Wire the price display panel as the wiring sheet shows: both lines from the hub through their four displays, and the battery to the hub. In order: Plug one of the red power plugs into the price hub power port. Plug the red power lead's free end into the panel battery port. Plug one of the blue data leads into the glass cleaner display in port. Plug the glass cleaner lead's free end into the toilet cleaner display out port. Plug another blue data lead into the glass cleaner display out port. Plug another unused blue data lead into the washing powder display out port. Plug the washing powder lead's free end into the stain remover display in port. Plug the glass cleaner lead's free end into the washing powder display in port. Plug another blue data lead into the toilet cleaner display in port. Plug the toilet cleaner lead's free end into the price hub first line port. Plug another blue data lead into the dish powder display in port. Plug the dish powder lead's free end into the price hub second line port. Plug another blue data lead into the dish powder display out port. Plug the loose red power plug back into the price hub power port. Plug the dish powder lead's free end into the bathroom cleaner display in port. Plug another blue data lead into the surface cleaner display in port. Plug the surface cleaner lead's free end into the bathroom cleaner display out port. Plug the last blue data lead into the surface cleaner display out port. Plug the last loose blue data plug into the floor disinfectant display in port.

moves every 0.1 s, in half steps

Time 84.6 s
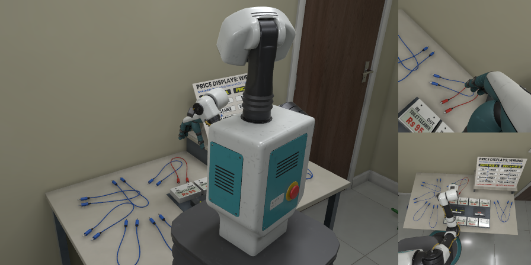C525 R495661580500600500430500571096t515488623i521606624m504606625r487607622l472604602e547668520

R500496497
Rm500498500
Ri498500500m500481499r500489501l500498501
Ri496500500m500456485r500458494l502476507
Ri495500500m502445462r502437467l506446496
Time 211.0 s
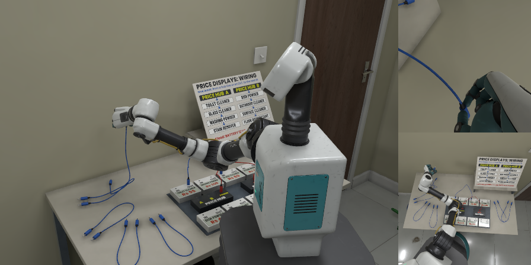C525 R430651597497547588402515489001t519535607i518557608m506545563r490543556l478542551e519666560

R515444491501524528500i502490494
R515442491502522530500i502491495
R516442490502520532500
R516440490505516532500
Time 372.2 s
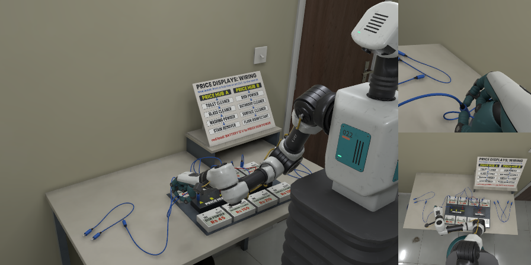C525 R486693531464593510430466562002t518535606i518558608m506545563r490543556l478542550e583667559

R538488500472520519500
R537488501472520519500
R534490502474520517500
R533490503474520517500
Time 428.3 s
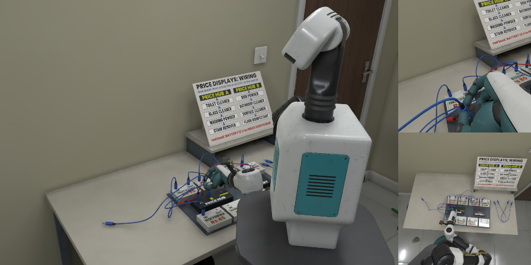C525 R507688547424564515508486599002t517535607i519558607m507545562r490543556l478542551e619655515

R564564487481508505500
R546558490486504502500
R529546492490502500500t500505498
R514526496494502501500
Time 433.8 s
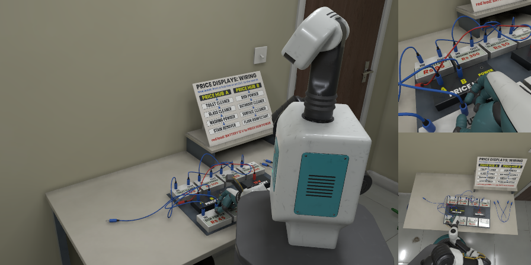C525 R519714545434575506514503599011t518529607i518564608m507544568r490540560l478540554e622655508

R504492498m500500505
R510484497m500499505r500500502l501499504
R517472495r500500502l500500502
R524464496r500500502
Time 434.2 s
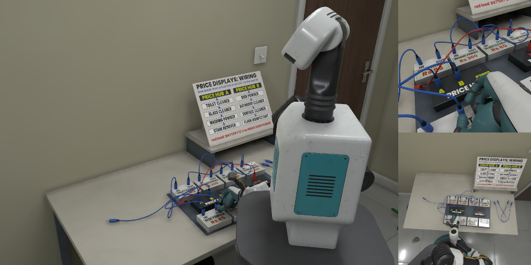C525 R521711545434575506513503599010t518529606i518564608m507543574r490540563l479539559e625652510

R522466495r500500502l500500501
R511482496r500500502
hold
R497498498
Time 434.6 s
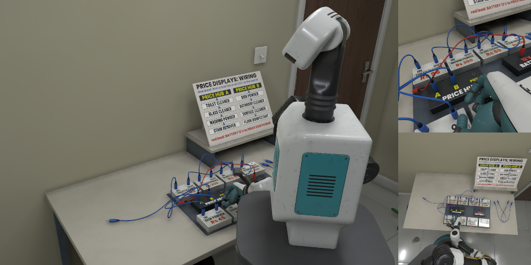C525 R524707545434575506513504599010t518529606i518564608m507543574r490540565l479539560e628647513

hold
hold
R498498499
R500486500501500498500t500498500i500502500
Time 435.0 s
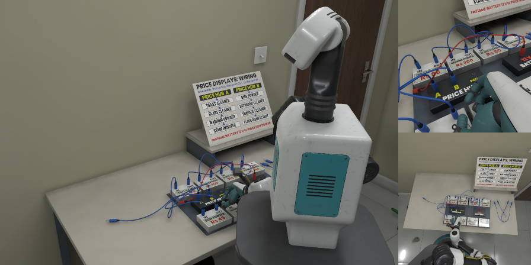C525 R524707545434575506514503599010t518529606i518564608m507543574r490540566l479539560e628647513

R501464498502498497500
R488448503505496491500
R466446511508492481500
R446458516511488473500
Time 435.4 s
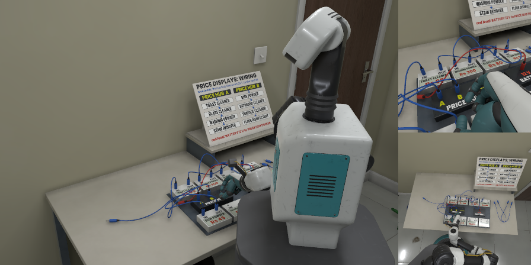C525 R522698546439579507510500599012t518528606i518566608m507543574r490540566l479539560e626644521

R435476518511486470500
R431488517509484469500
R429492513506480469500
R431494507505478471500
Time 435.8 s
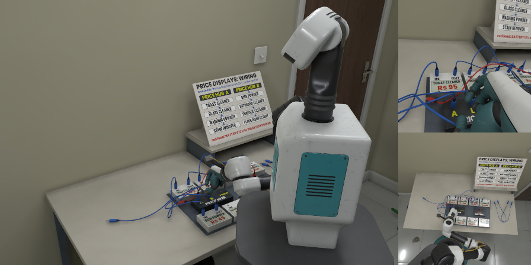C525 R510696550456590505497493600012t518528606i518566608m507543574r490540566l479539560e611657525

R431492504503476474500
R430488501501474476500
R430484498500472477500
R431480494499470479500
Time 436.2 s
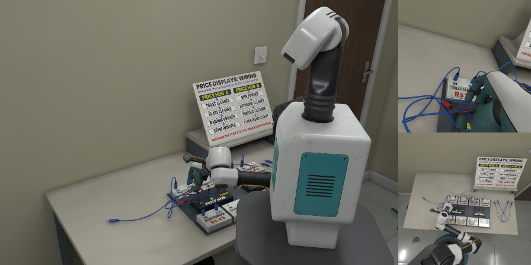C525 R494694550474597499475495597012t518528606i518566608m507543574r490540566l479539560e594667525

R433476491499470479500
R437472489499468482500
R441468487500468484500
R444464487498468486500
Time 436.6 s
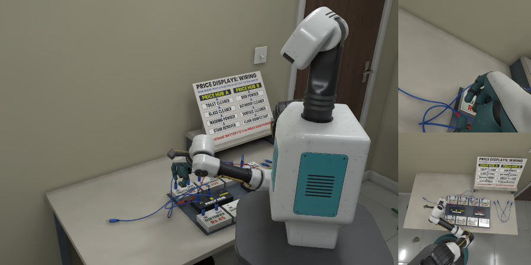C525 R482688548488599493453500588012t518528606i518566608m507543574r490540566l479539560e576671525

R448462485499466489500
R450458483500466490500
R454458484500466490500
R457456484500466490500
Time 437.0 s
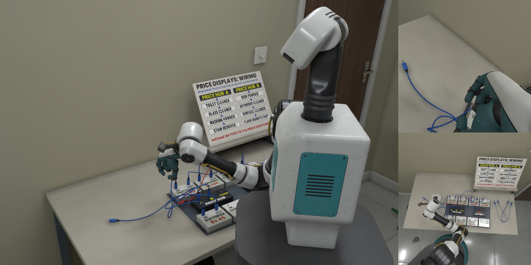C525 R474681545496600491435504576012t518528606i518566608m507543574r490540566l479539560e561672526

R461452485502464491500
R467452484503466492500
R473454486504468495500
R478460485504472495500
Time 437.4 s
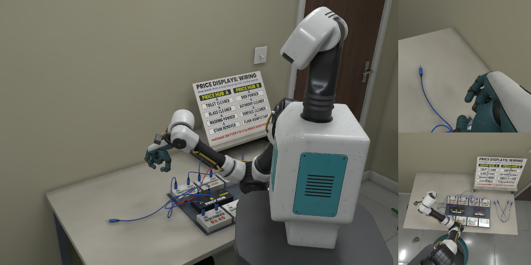C525 R466671543504600494418507556012t518528606i518566608m507543574r490540566l479539560e549669527

R485466490502478497500
R491476493502486497500
hold
hold
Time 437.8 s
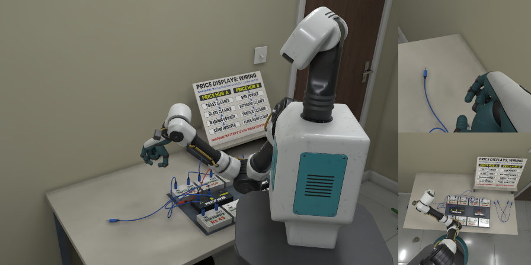C525 R465668542507600496413508549012t518528606i518566608m507543574r490540566l479539560e544668527

hold
hold
B499500499
B493499491
B481497476
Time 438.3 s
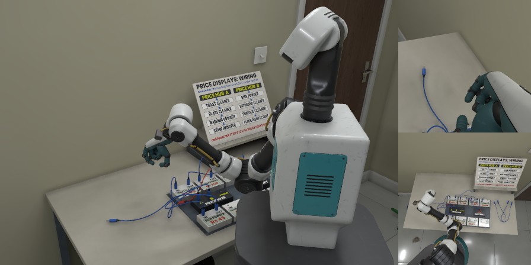C525 R467668544507600495414509551012t518528606i518566608m507543574r490540566l479539560e546668527

B467495459
B455494445
B448493436
B444493431
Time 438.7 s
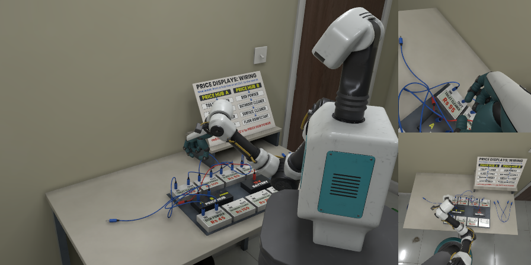C525 R507668558506600494424508564012t518528606i518566608m507543574r490540566l479539560e578668530

B446493433
R489498494 B453494441
B463495453
B475497468
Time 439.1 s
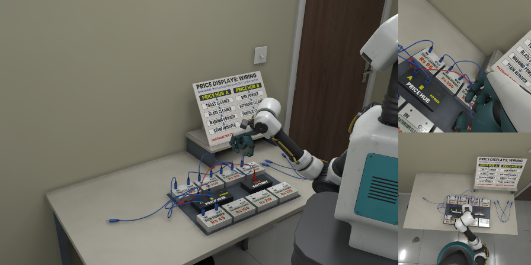C525 R545667565504600494435508576012t518528606i518566608m507543574r490540566l479539560e610668524

B488498485
hold
hold
hold
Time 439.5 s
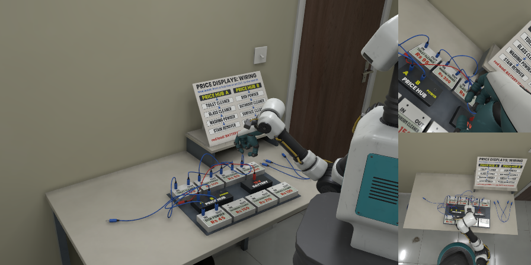C525 R547668566505600493436508577012t518528606i518566608m507543574r490540566l479539560e616668523

hold
hold
hold
hold
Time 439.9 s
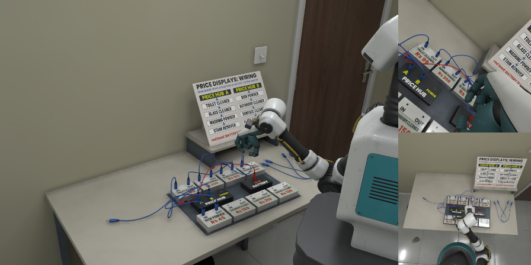C525 R548668565505600493436508577012t518528606i518566608m507543574r490540566l479539560e616668524

hold
hold
R479508507500492500500
R459518516500482500500
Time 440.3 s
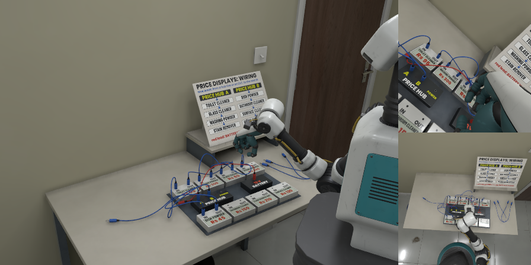C525 R545669567505600493433508574012t518528606i518566608m507543574r490540566l479539560e616668523

R437528525500472500500
R425530527500466500500
R416532526500462503500
R413530523502462504500
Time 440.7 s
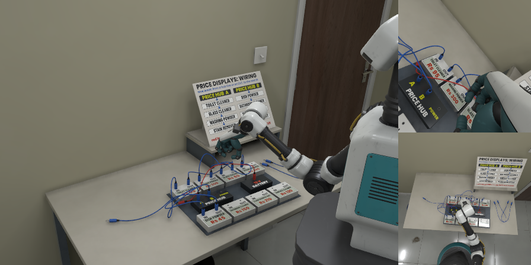C525 R531675572506600494419509558012t518528606i518566608m507543574r490540566l479539560e604666523

R414532516505464507500
R414532512505464509500
R421536507505466509500
R429540503507470508500
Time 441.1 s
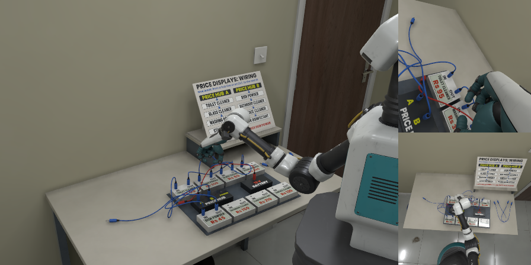C525 R512684576503600498406503533012t518528606i518566608m507543574r490540566l479539560e592662522

R448546498505478507500
R471542498503488505500
R490526497
hold
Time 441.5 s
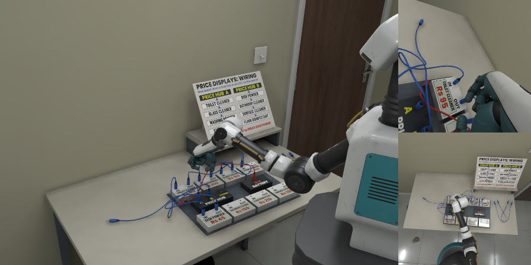C525 R506692576500600500403500526012t518528606i518566608m507543574r490540566l479539560e587661520

R502498497502500501500
hold
hold
R500518497
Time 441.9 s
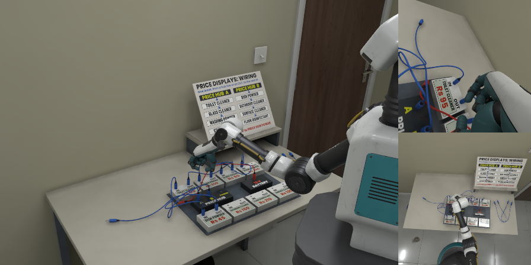C525 R506692576500600500403500525012t518528606i518566608m507543574r490540566l479539560e588661520

R500542497
R502556497501500498500
R502552497
R501542496
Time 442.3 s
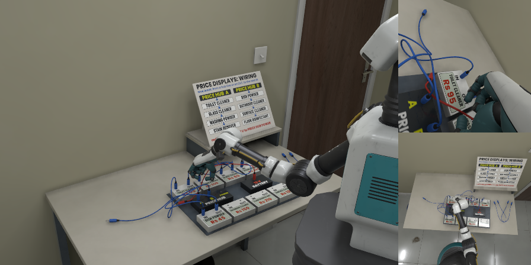C525 R506704576501600500403501525012t518528606i518566608m507543574r490540566l479539560e588663518

R501528496
R502512497
R502502497
hold
Rt500505500i500495500
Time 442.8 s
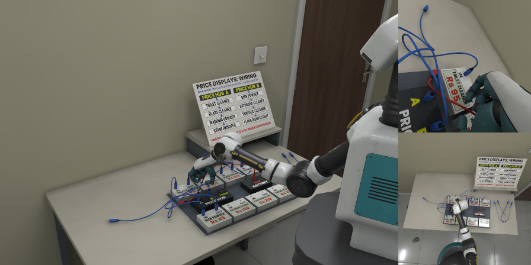C525 R506707575500600501403500526012t518528606i518566608m507543574r490540566l479539560e589663518

hold
Ri500495500
Rt500502500i501495500
Ri501495500
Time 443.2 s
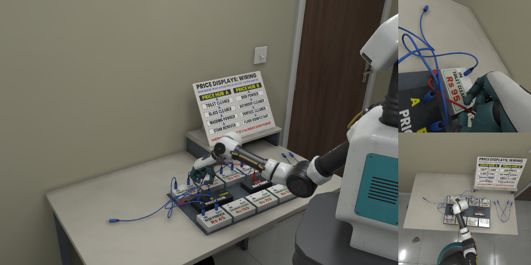C525 R506707575500600501403500526004t518533606i518560608m507543574r490540566l479539560e589663518

Rt500502500i501495500
Rt500503500i500495500
Rt500503500i500495500
Rt500503500i500495500
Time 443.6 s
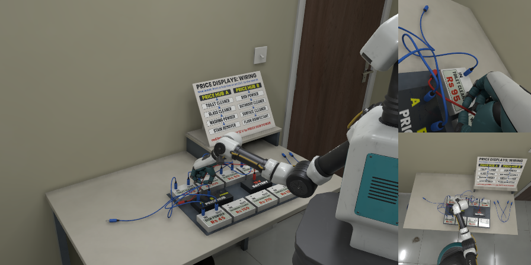C525 R506707575500600501403500526000t518535607i519554608m507543574r490540566l479539560e589663518

Rt500503500i501495499
Rt500504500i501495499
Rt500505499
Rt500501499i500499499
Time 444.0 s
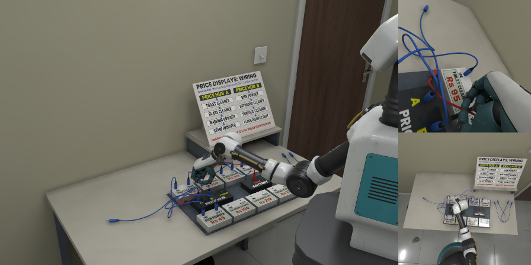C525 R506707575500600501403500526000t518537608i519552609m507543574r490540566l479539560e589663518

Rt500505497i501495496m500500499r500500499l500500499
Rt501509495i502491494m500500497r500500497l501500497
Rt501511494i502489493
Rm500500497r500500497l501501497
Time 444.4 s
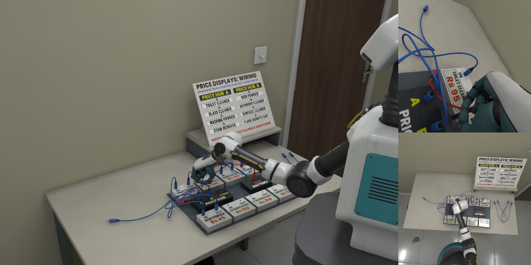C525 R506707575500600501403500526000t518538607i519550608m507543571r490540563l479539557e589663518

R500488497m500500497r500500497l501500497
R501480498i502491494m500500497l500500498
R500472503m500500497r500500497l500500498
R499466507m500500497l500500498
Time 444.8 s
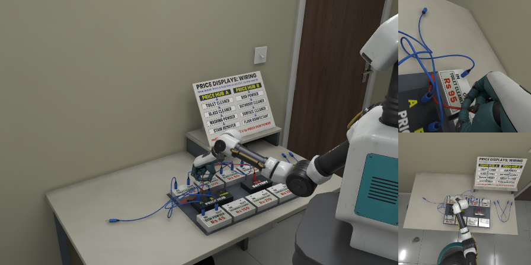C525 R506704576500600501403500526000t518538606i519550608m507543568r491540560l479539554e588663518

R498456509m500500497r500501497l500501498
R500446510m500500497l500501498
R503440510
R507438508m500501498r499501499l500501499
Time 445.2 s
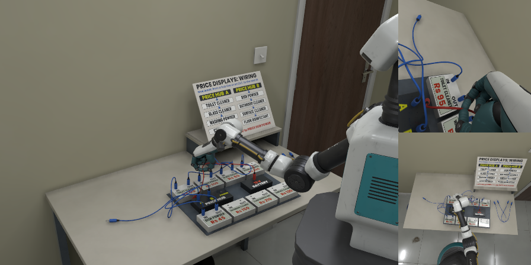C525 R506693579500600501403500526000t518538606i519550608m507544564r491541557l479540552e587660521

R512440504
R516440502r499501499l500501499
R523444500r500502499
R525446497
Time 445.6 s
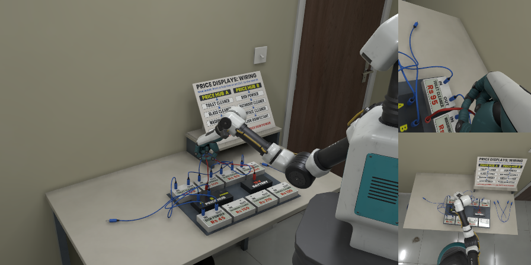C525 R510681579500600501403500526000t518538606i519550608m507545563r490543556l478541551e589659525

R528452497
R528456497
R527464495
R521474493
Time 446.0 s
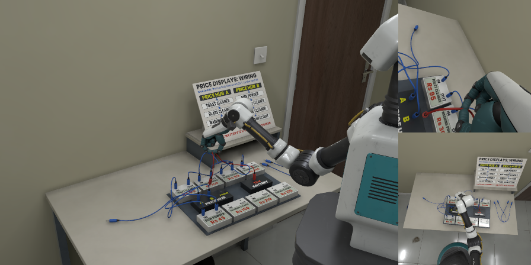C525 R515673579500600501403500526000t518538606i519550608m507545563r490543556l478542551e593659528

R512484494
R505492497
hold
hold
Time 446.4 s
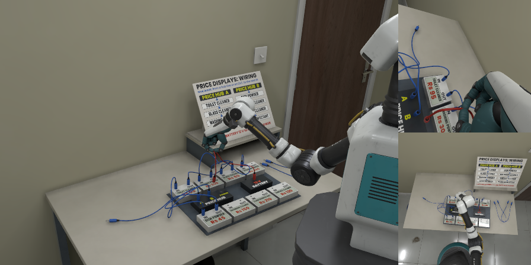C525 R516673579500600501403500525000t518538606i519550608m507545563r490543556l478542551e595659529

hold
hold
hold
hold
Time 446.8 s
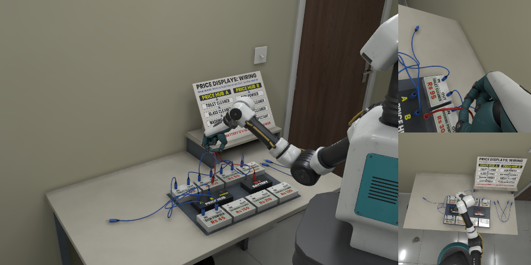C525 R516673579500600501403500525000t518538606i519550608m507545563r490543556l478542551e594659529

hold
hold
hold
hold
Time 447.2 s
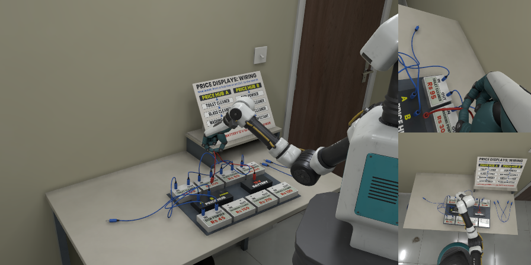C525 R516673579500600501403500526000t518538606i519550608m507545563r490543556l478542551e594659529

hold
R505496497500496500500
R511494496500490500500
R519494495500486500500
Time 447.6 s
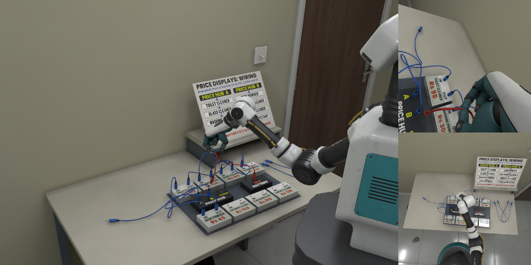C525 R518672579501600501402500521000t518538606i519550608m507545563r490543556l478542551e596659529

R524494496500484500500
R525496494500482500500
R525496494500480500500
R526496493500480500500
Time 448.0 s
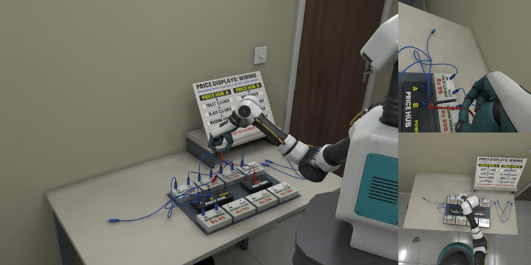C525 R523672578501600501400500508000t518538606i519550608m507545563r490543556l478542551e602658533

R526494493500482500500
R527496491499482502500
R527496491499482502500
R527496491500482500500
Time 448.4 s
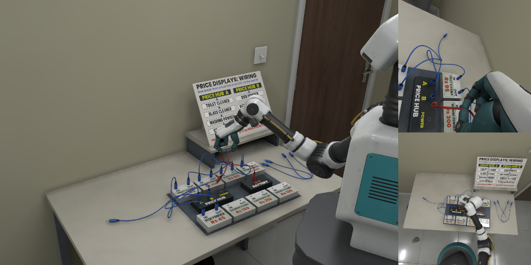C525 R528672577500600501400500495000t518538606i519550608m507545563r490543556l478542551e610656537

R527496491500480500500
R527496491500480500500
R527498491500482500500
R529498489500482500500
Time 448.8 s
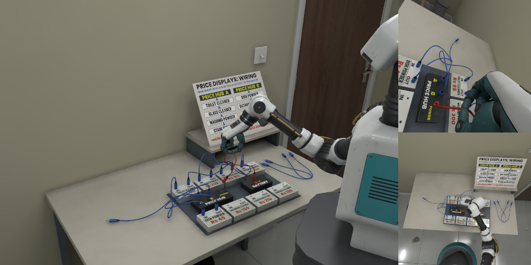C525 R534672576500600501402500481000t518538606i519550608m507545563r490543556l478542551e617654541

R529498489500482500500
R529498489500480500500
R526498490498480499500
R526498490498482499500
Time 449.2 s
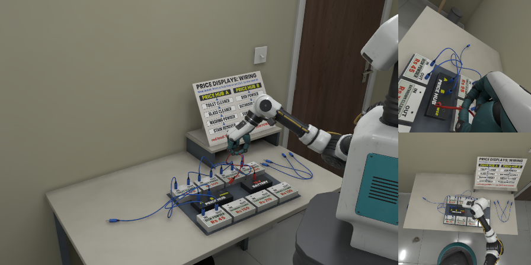C525 R540673574500600501406500467000t519538606i519550608m507545563r490543556l478542551e624651544

R526498490500482500500
R527498488500480500500
R527498488499480502500
R524500489499482502500
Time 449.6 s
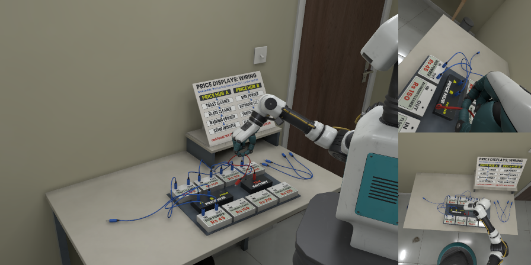C525 R545673572499600501411500455000t519538606i519550608m507545563r490543556l478542551e630647546

R523500490500482500500
R523500490500482500500
R523500490498480499500
R520500490498480499500
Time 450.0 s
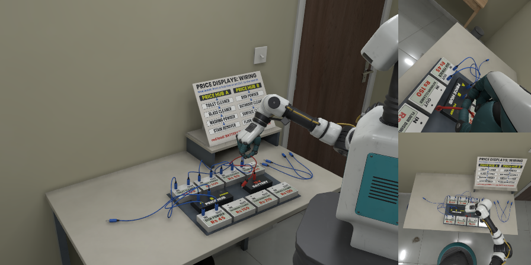C525 R549674571500600500417500444000t519538606i519550608m507545563r490543556l478542551e635644548

R520500490500482500500
R520500490500482500500
R519500492500482500500
R517502491500480500500
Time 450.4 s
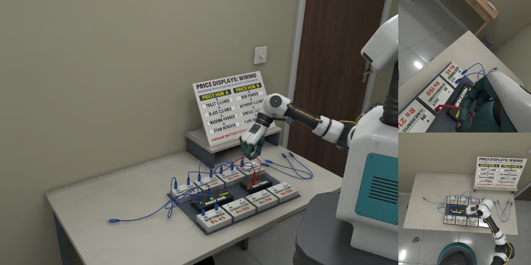C525 R554675569499600500426499433000t519539606i519549607m507545563r490543556l478542551e637642549

R515502491500480500500t500509495
R513502493501482498500
R513502493500486500500
R515506491500492500500
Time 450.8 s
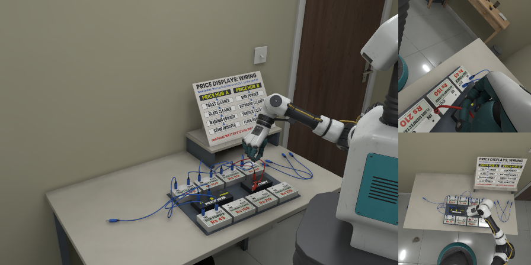C525 R557676568499600500435500424000t519539606i519550607m507544563r490543556l478542551e637642549

R516510492
R511506493
hold
hold
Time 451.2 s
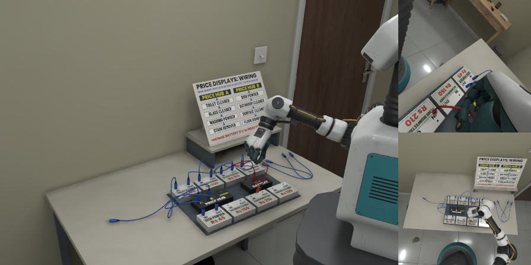C525 R559677567499600500435500424000t519539606i519550607m507544563r490543556l478542551e640640549

hold
R500496497
hold
hold
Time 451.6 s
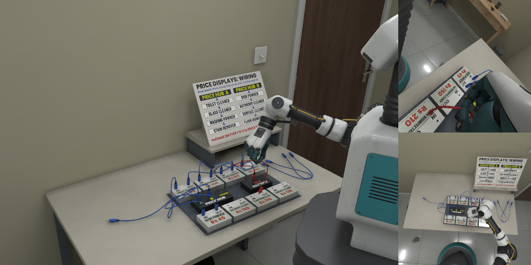C525 R559677567499600500435500424000t519539606i519550607m507544563r490543556l478542551e640640549

hold
hold
hold
hold
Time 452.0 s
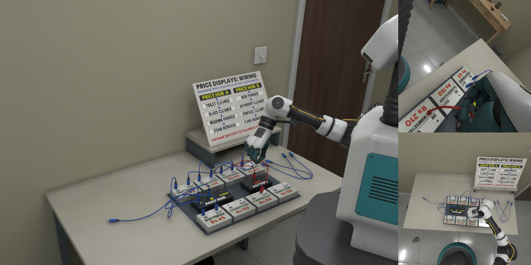C525 R559677567499600500435500424000t519539606i519550607m507544563r490543556l478542551e640640549

hold
hold
hold
R508498503500498500500
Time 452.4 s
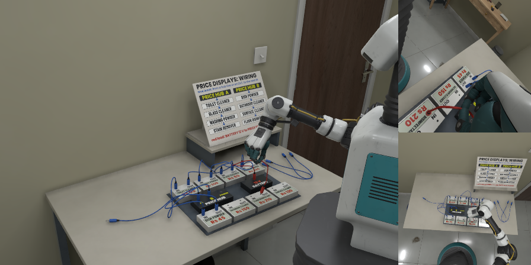C525 R559677567499600500435500424000t519539606i519550607m507544563r490543556l478542551e640640549

R520498510500496500500
R532502518500496500500
R538508520500494500500
R538516520500494500500
